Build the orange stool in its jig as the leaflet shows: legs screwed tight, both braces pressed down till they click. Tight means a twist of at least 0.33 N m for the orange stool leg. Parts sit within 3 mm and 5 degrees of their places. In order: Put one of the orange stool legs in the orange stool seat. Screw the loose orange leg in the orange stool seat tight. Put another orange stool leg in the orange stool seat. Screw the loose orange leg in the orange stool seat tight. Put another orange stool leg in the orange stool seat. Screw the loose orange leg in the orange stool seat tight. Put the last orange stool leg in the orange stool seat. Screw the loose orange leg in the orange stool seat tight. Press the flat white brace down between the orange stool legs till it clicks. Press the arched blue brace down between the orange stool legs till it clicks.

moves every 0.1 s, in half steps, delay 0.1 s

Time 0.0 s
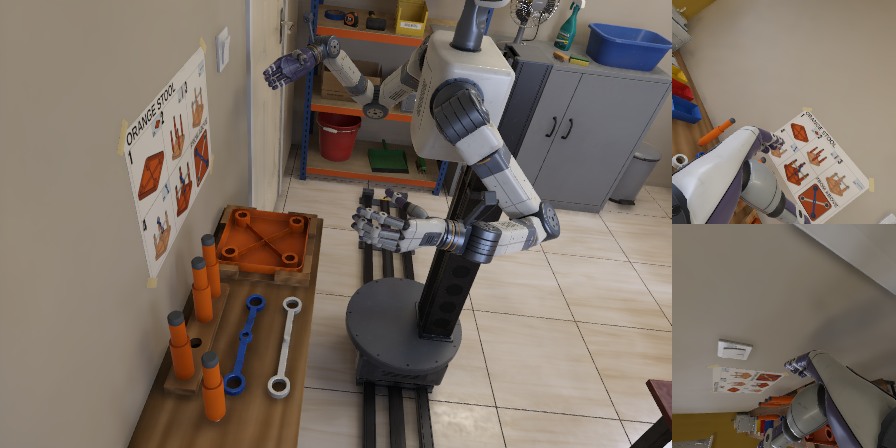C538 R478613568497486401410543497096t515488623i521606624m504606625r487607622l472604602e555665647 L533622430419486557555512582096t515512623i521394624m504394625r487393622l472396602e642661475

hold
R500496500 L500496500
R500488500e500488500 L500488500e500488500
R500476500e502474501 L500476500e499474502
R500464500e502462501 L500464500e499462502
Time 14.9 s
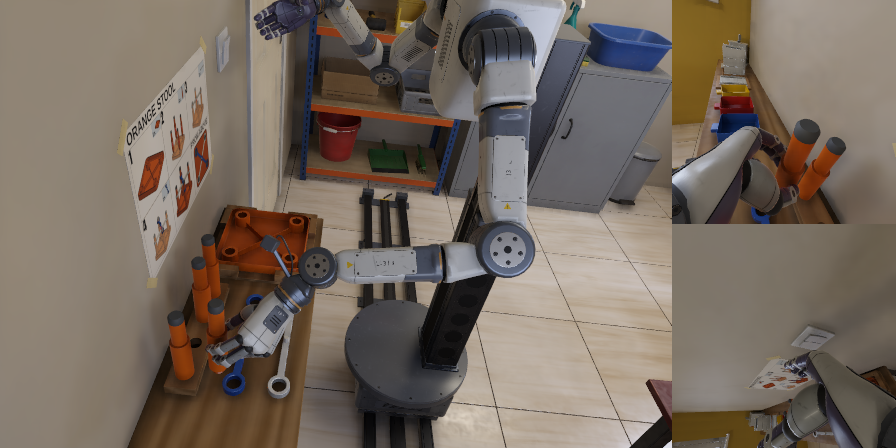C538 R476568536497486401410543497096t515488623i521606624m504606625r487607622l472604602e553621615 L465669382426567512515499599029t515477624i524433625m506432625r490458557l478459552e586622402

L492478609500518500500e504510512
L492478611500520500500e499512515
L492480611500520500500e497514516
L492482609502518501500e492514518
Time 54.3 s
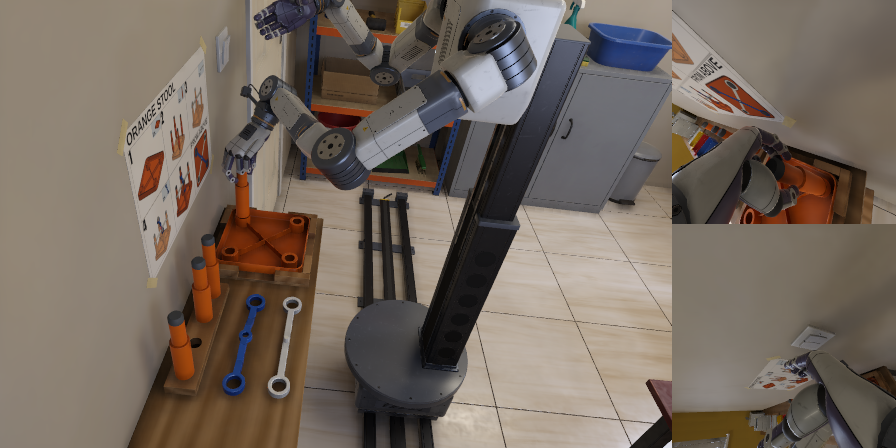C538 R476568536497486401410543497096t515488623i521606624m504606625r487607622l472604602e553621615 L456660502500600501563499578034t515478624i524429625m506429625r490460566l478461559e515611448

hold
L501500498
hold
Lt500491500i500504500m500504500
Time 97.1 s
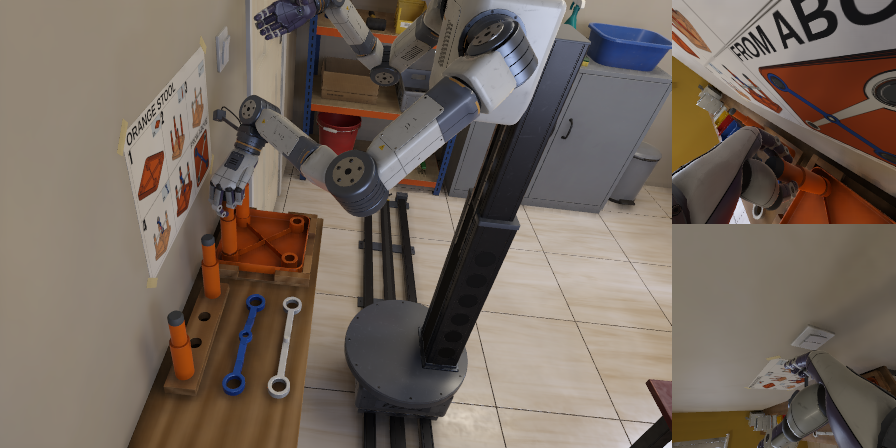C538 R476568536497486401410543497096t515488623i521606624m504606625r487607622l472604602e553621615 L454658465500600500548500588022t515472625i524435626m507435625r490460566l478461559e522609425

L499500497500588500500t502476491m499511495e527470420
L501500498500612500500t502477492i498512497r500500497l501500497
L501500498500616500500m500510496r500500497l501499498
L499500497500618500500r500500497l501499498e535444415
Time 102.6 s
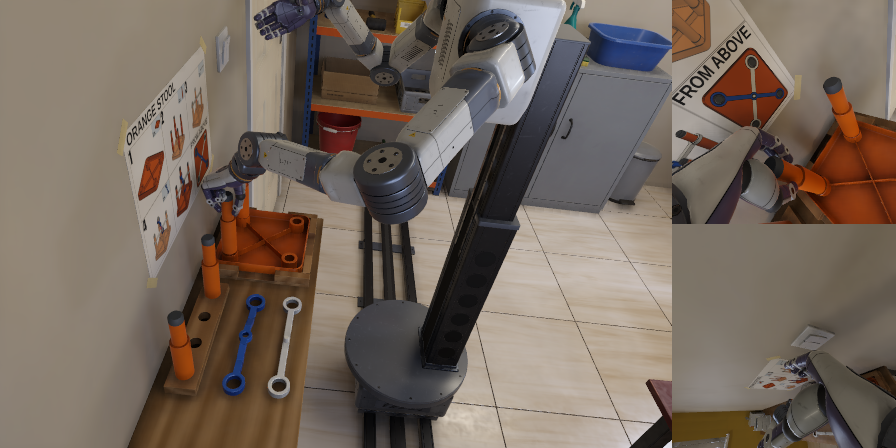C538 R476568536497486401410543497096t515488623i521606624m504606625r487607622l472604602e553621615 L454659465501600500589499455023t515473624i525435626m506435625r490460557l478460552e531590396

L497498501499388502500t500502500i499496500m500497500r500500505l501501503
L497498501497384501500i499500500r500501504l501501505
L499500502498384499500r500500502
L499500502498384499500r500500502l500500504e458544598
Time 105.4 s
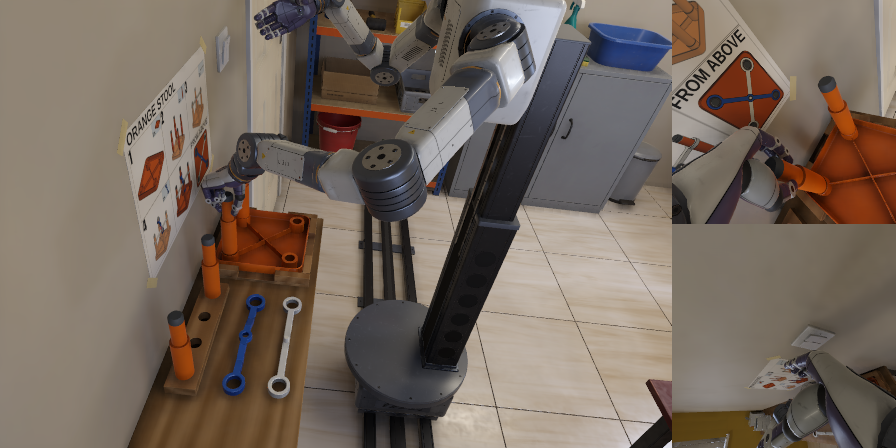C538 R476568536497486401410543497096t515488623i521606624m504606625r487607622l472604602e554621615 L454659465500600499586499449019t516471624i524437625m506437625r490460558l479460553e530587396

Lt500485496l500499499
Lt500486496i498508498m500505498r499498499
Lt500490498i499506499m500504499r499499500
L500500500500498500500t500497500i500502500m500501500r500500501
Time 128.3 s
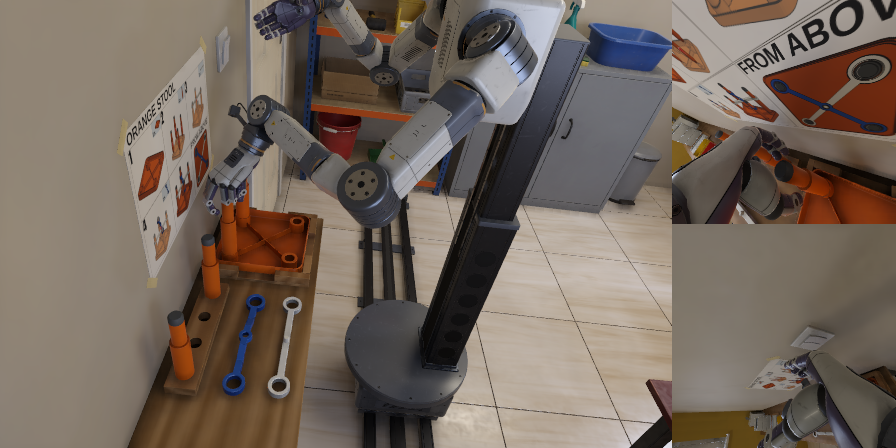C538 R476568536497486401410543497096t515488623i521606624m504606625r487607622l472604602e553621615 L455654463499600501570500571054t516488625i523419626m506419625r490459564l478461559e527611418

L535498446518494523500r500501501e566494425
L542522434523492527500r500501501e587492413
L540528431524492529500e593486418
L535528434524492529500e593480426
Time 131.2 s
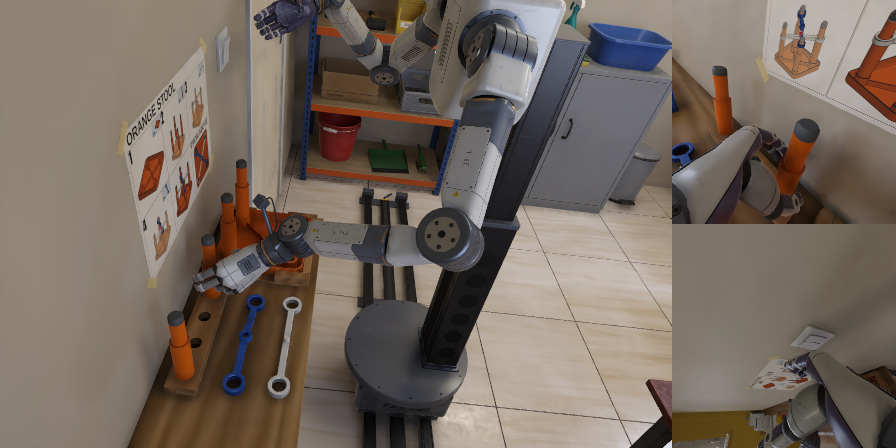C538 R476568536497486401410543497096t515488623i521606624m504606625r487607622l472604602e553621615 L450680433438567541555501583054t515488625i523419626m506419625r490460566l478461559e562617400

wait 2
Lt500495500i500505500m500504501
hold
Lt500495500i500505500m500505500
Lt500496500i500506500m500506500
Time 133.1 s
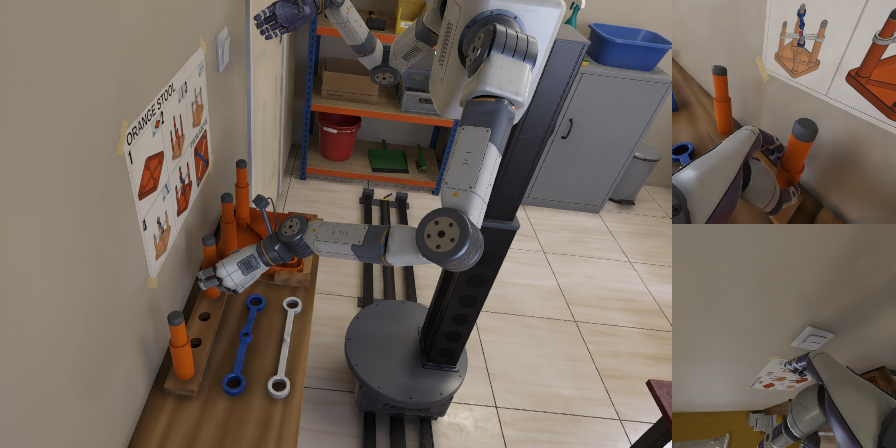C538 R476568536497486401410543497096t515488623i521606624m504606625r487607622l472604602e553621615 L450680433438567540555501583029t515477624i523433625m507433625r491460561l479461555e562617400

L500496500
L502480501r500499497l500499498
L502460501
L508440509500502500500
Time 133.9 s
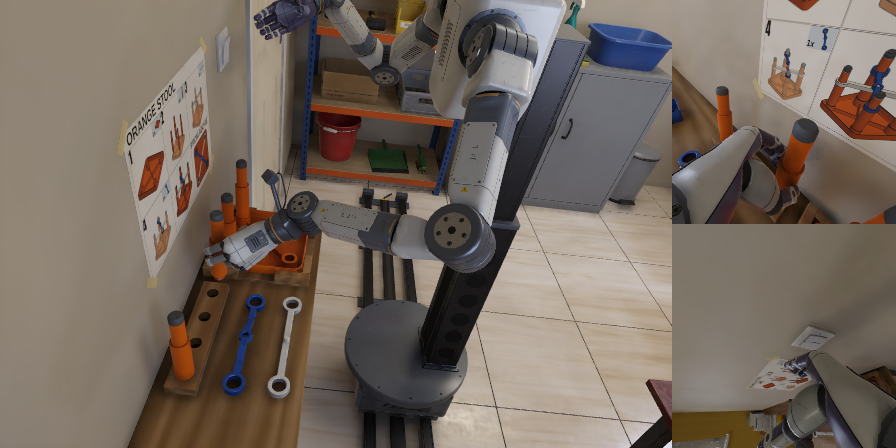C538 R476568536497486401410543497096t515488623i521606624m504606625r487607622l472604602e553621615 L456667439440567543558501581029t515477624i524434626m507433625r490459557l478459552e563611394

L565494581502516501500e525508500
L566498579500516500500e524512504
L568498580500516500500e523514508
L568500580500516500500e522514510
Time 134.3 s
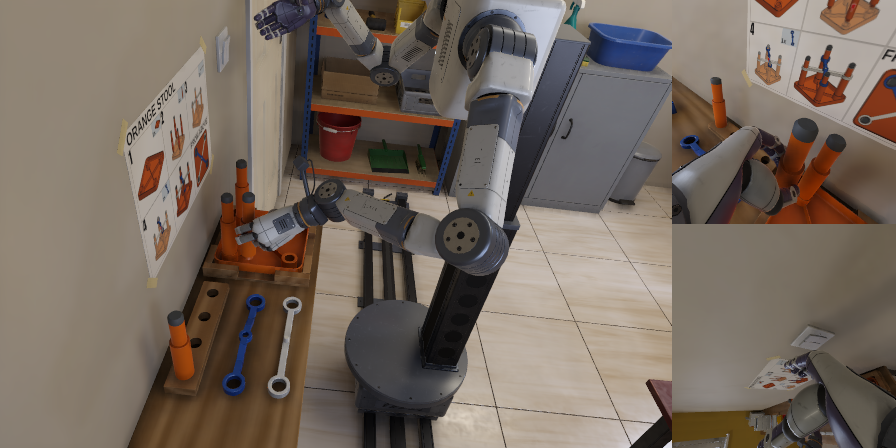C538 R476568536497486401410543497096t515488623i521606624m504606625r487607622l472604602e553621615 L470666456445567549567501574029t516477624i524434626m507433625r490458556l478458551e569613394

L565500581500516500500e521516513
L563498581500516500500e520520515
L563498576500516500500e520520517
L557498568502514501500e518520517
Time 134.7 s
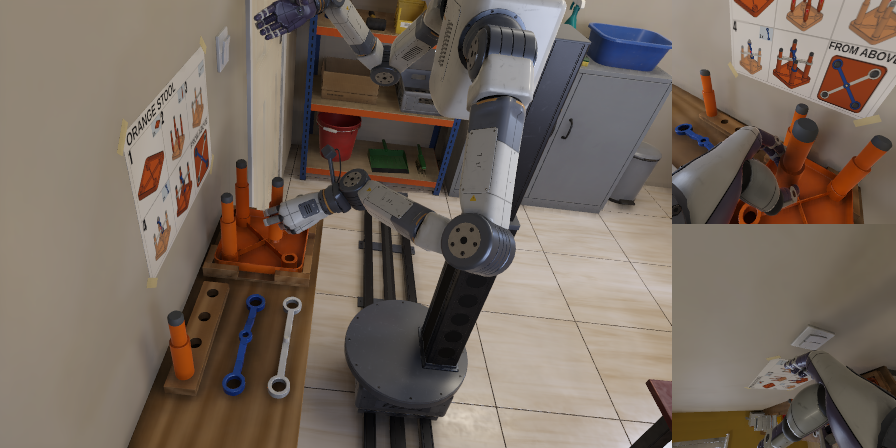C538 R476568536497486401410543497096t515488623i521606624m504606625r487607622l472604602e553621615 L484665472451567555575501566029t516477624i524434626m507433625r490458556l478458551e573616396

L548498558502512501500e514516515
L536500544500510500500
L527500532
L515500518500504500500
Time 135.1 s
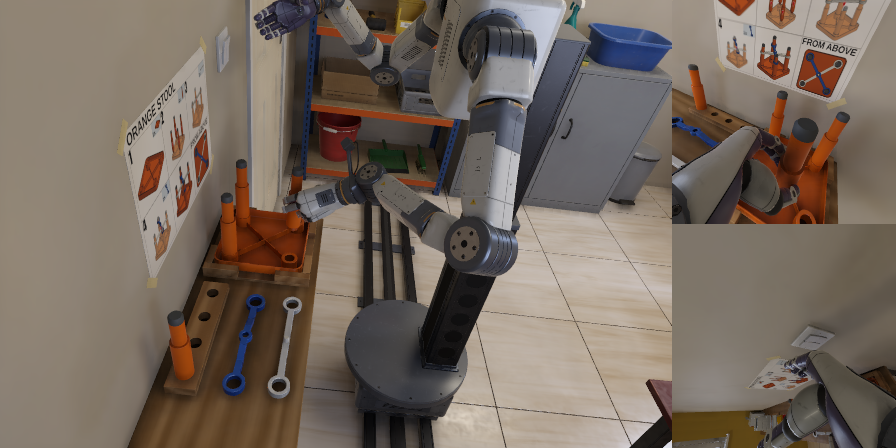C538 R476568536497486401410543497096t515488623i521606624m504606625r487607622l472604602e553621615 L493665483455567559580501560029t516477624i524434626m507433625r490458556l478458551e576620400

hold
L500500500
hold
hold
L501500511501500498500
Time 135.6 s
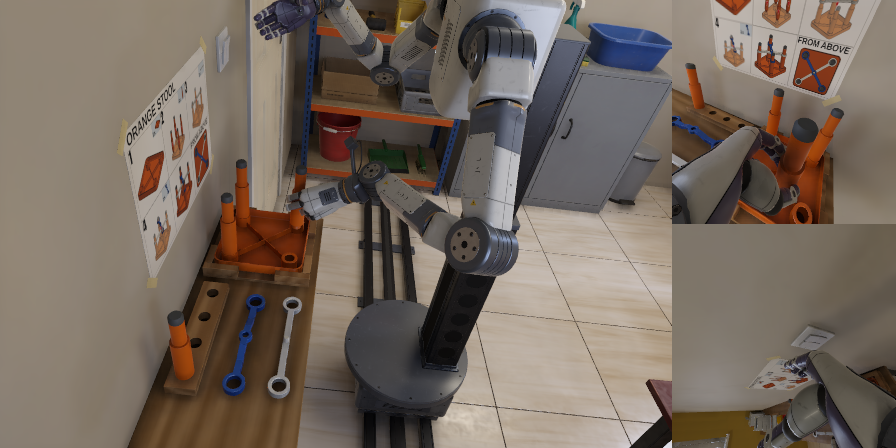C538 R476568536497486401410543497096t515488623i521606624m504606625r487607622l472604602e553621615 L494665485456567559581501559029t516477624i524434626m507433625r490458556l478458551e577621401

L500502523
L499504535499500497500
L498508544499500496500
L498508548499500496500e485528539
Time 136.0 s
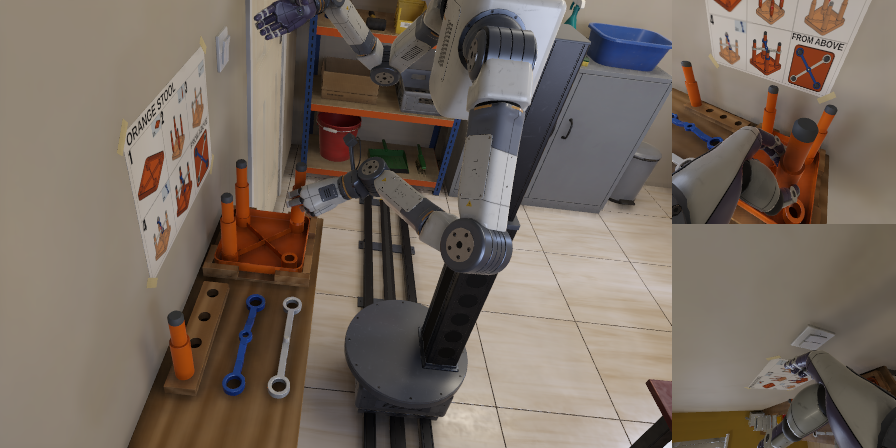C538 R476568536497486401410543497096t515488623i521606624m504606625r487607622l472604602e553621615 L494666490457568559581500559029t516477624i524434626m507433625r490458556l478458551e576623404

L499508546498500495500e483526538
L499512534e490520530
L500520519e497512520
L502520507
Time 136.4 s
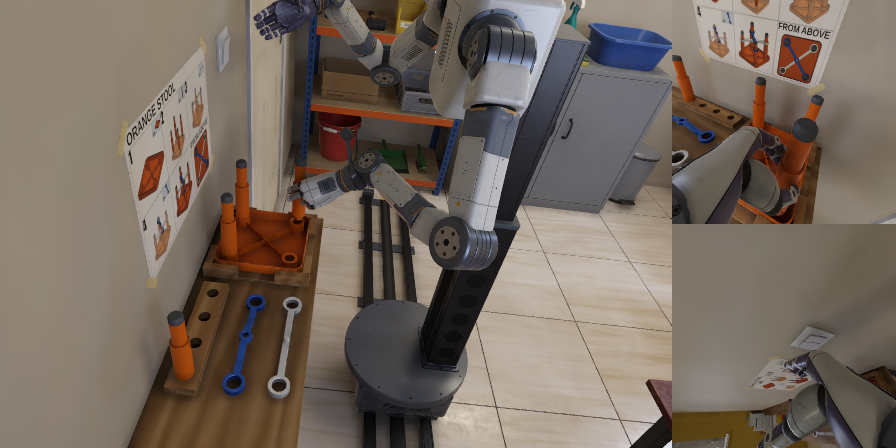C538 R476568536497486401410543497096t515488623i521606624m504606625r487607622l472604602e553621615 L494668499459570559581498559029t516477624i524434626m507433625r490458556l478458551e573629412

L501516503t504477494m499510497r500499500
L500516500
L498514499500502500500
L499512497500516500500
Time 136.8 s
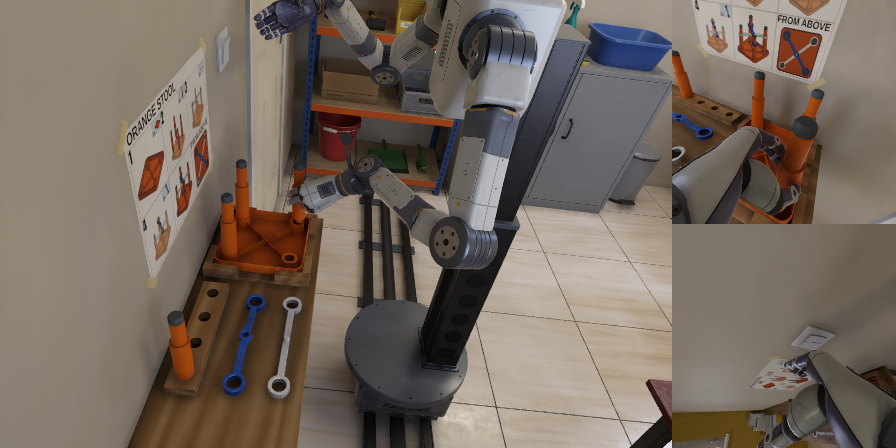C538 R476568536497486401410543497096t515488623i521606624m504606625r487607622l472604602e553621615 L494671499458569559581498559029t517477624i524433626m506433625r490457556l478458551e574630413

L499510497501530498500
L497510497499538497500t499478494i497513496
L497510497499540497500e459458452
L498510499499542497500e456456455
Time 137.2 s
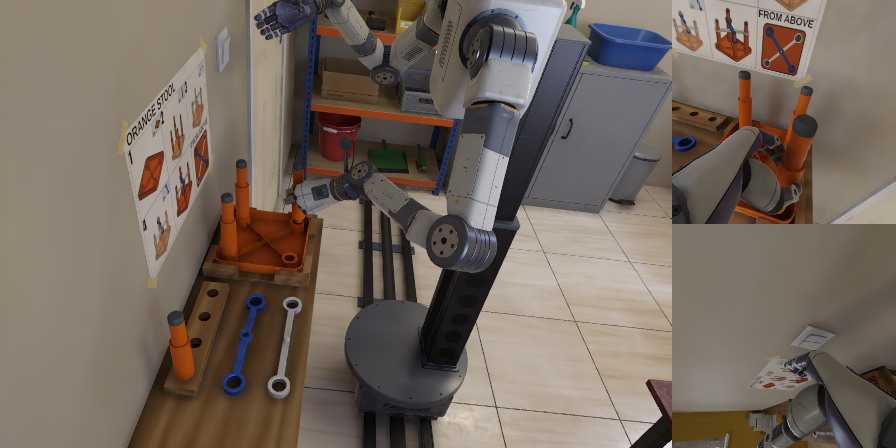C538 R476568536497486401410543497096t515488623i521606624m504606625r487607622l472604602e554621615 L494671499471569566591499541029t519477624i524433626m506433625r490457556l478458551e570625407

L500510500501538498500e460460463
L502510501501524498500e475474479
L503510499499512497500e488488492
Lt498478494m500509497
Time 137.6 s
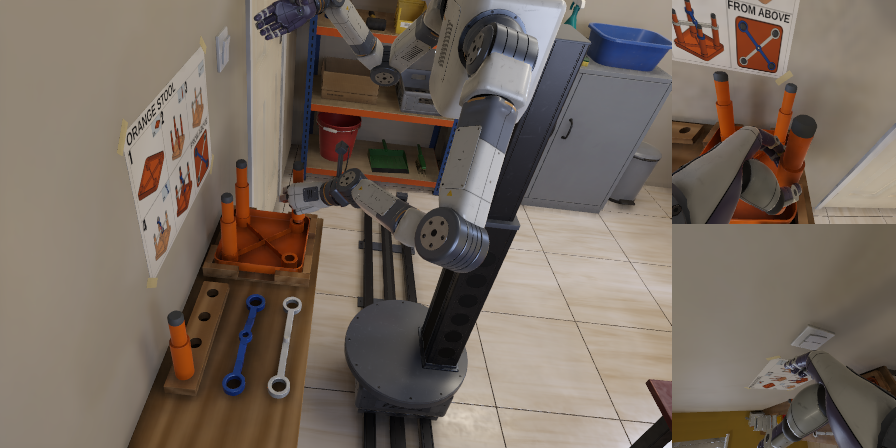C538 R476568536497486401410543497096t515488623i521606624m504606625r487607622l472604602e553621615 L493671499486569571598499521029t518477624i523433626m506433625r490457556l478458551e562617400

hold
hold
L504500499499496497500
L504492499499490497500
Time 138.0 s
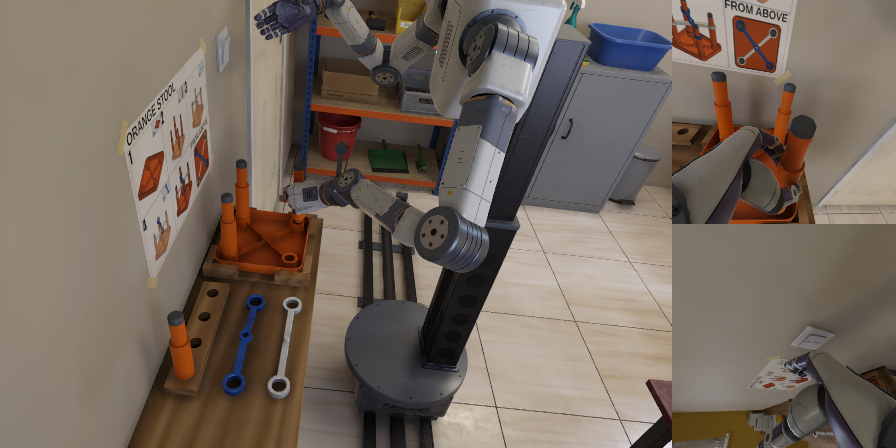C538 R476568536497486401410543497096t515488623i521606624m504606625r487607622l472604602e553621615 L493671499486569571598499520029t518477624i523433626m506433625r490457556l478458551e562617399

L504490501501482498500
L503492503500474500500
L506496502500468500500
L506496502500464500500e530536537
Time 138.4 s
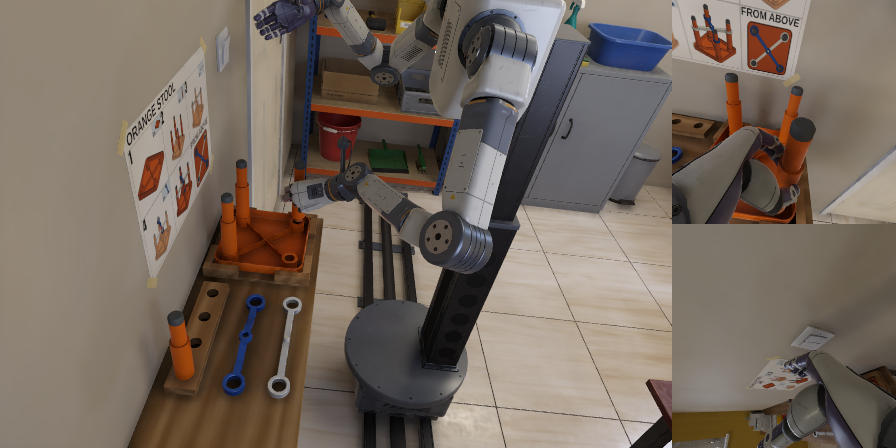C538 R476568536497486401410543497096t515488623i521606624m504606625r487607622l472604602e553621615 L494670499477570568594498534029t516477624i523433626m506433625r490457556l478458551e565620402

L506496502500466500500
L504498501500470500500
L502500501500478500500
L502500501500484500500
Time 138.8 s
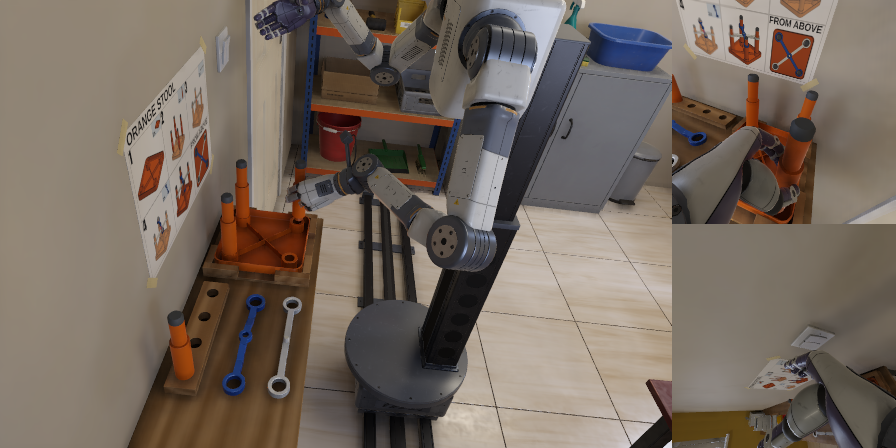C538 R476568536497486401410543497096t515488623i521606624m504606625r487607622l472604602e553621615 L494669499462569561584498554029t516477624i523433626m506433625r490457556l478458551e571627409

hold
L502500501500496500500
L500500500
hold
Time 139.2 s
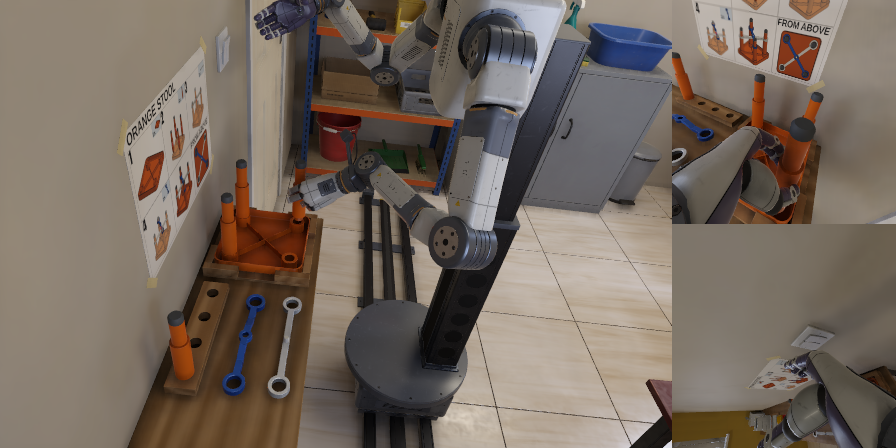C538 R476568536497486401410543497096t515488623i521606624m504606625r487607622l472604602e553621615 L494669499459569559581498559029t516477624i523433626m506433625r490457556l478458551e573629412

hold
L498498499496500501500
L498498499494500500500
L498502499494500500500
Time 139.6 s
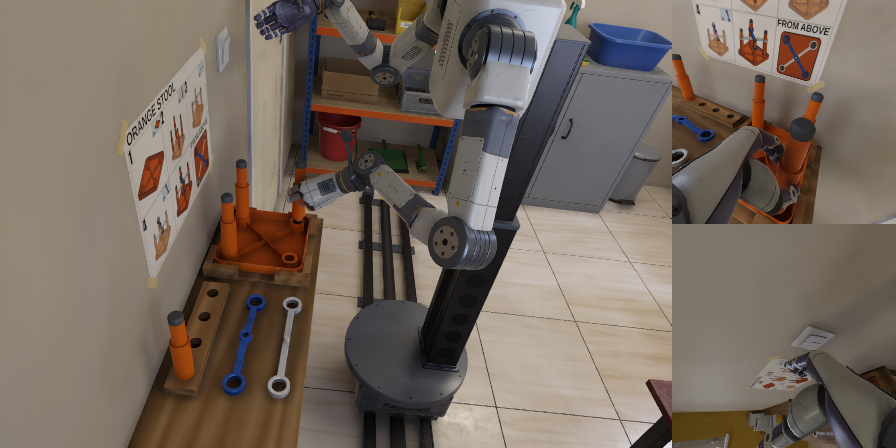C538 R476568536497486401410543497096t515488623i521606624m504606625r487607622l472604602e553621615 L494669499458570558581499559029t516477624i523433626m506433625r490457556l478458551e573629413

L500506500494500500500
L500510500
L500512500
L501514498
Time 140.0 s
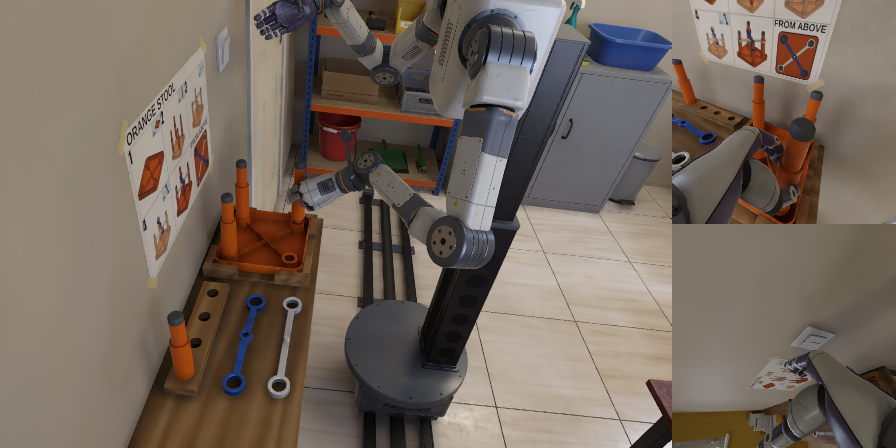C538 R476568536497486401410543497096t515488623i521606624m504606625r487607622l472604602e553621615 L494671499459572555581501559029t516477624i523433626m506433625r490457556l478458551e573630414

L501512498500502500500
L499512497498516499500e484484478
L497510497498530499500t499478494i499512497e471468456
L496510494499540497500
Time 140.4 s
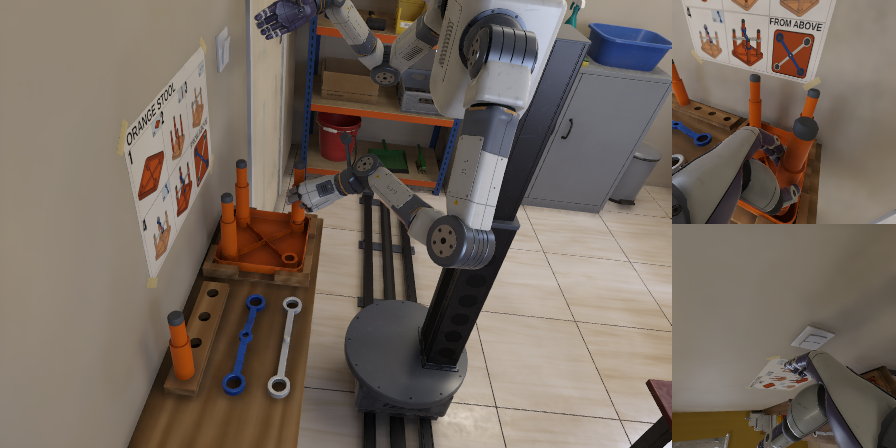C538 R477568536497486401410543497096t515488623i521606624m504606625r487607622l472604602e553621615 L494671499460572557583502556029t517477624i523433626m506433625r490457556l478458551e572629413

L496510494499542497500
L496510494499540497500
L496510494499536497500
L498510495500524500500t496478493
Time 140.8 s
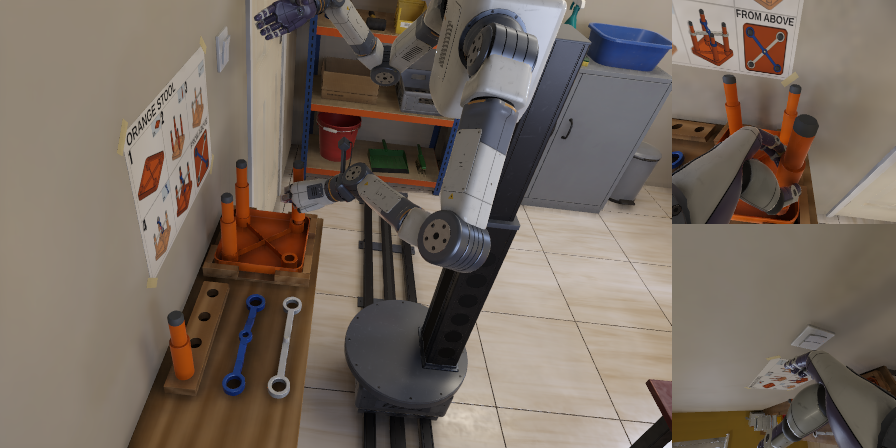C538 R476568536497486401410543497096t515488623i521606624m504606625r487607622l472604602e554621615 L493671499478572566595501531029t518477624i524433626m506433625r490457556l478458551e565621403

L498510495500512500500
hold
hold
hold
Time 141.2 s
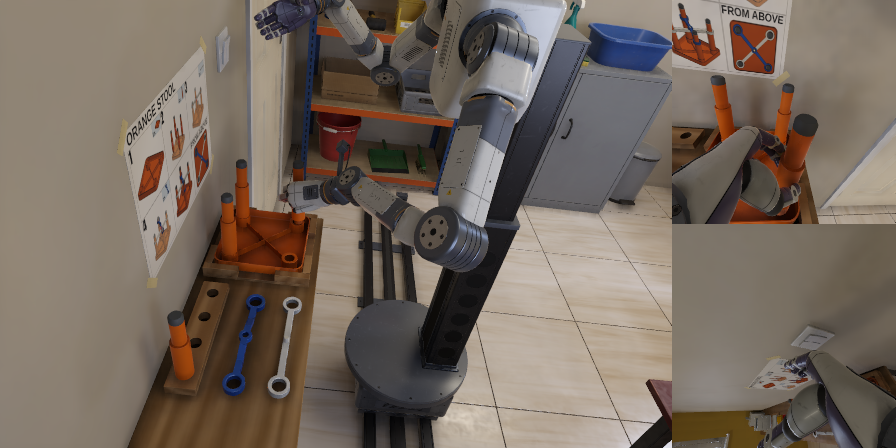C538 R476568536497486401410543497096t515488623i521606624m504606625r487607622l472604602e554621615 L493671499485572568598501520029t518477624i524433626m506433625r490457556l478458551e562617400

L499498496498496499500
L501490496498490499500t495478494i498513496
L503490499498482499500
L503492503500474500500t501479495e518526521
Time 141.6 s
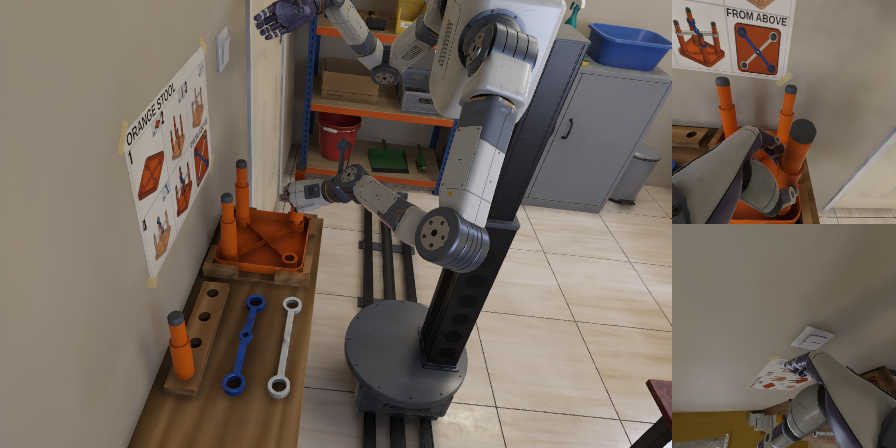C538 R476568536497486401410543497096t515488623i521606624m504606625r487607622l472604602e553621615 L493670498483572567597501524029t512477624i524434626m506432626r490457556l478458551e563617400

L506496502500468500500e523534531
L506496502500464500500t505478495i498510497
L506498502500466500500
L504498501500470500500t505478494
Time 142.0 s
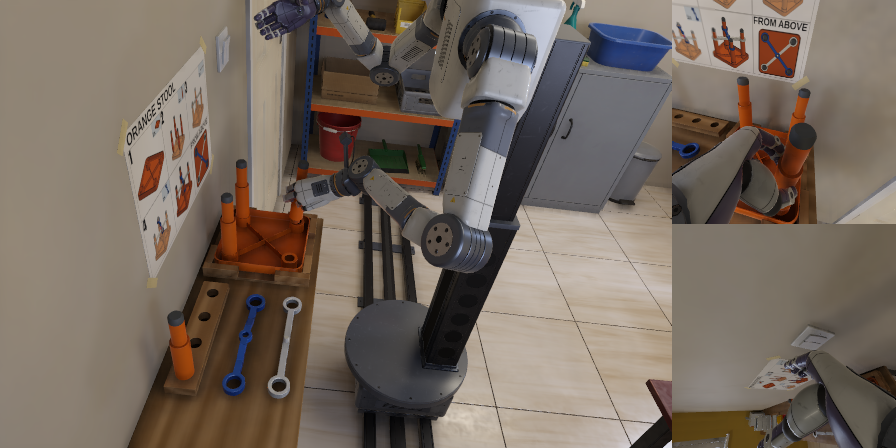C538 R476568536497486401410543497096t515488623i521606624m504606625r487607622l472604602e553621615 L494669498468572561589501546029t512477624i524434625m507432625r490457556l478458551e568624406

L502498501500478500500
L502498501500484500500
L501500503500490500500
Lt505478494i498512496
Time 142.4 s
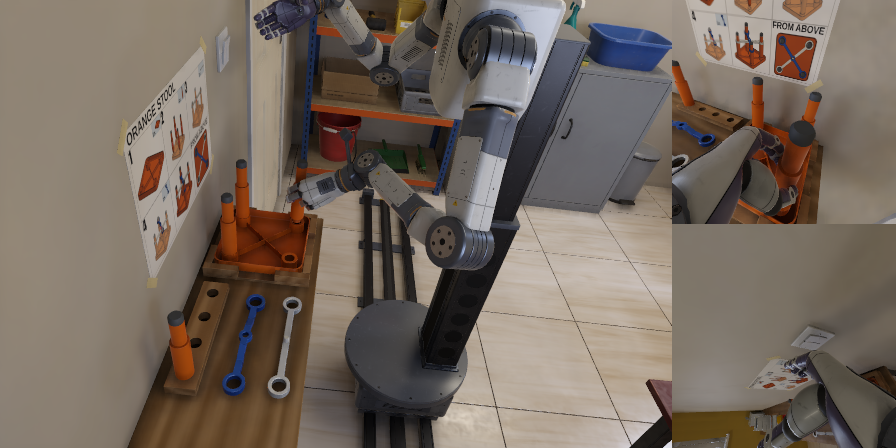C538 R476568536497486401410543497096t515488623i521606624m504606625r487607622l472604602e553621615 L494669498459572556581501558029t513477624i524434625m506432625r490457556l478458551e572629412

L500500500
hold
hold
hold
